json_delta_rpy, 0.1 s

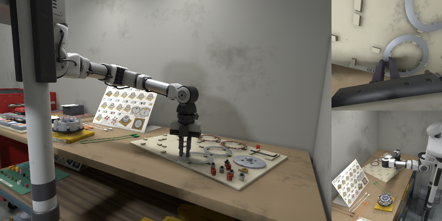R 553 -340 25, 0 0 -100, 15 -99 0, 14. Base. Camera -174 -592 299, 90 42 -14, 43 -90 4

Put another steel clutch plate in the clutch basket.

{"arm": {"grip": 0.06}}
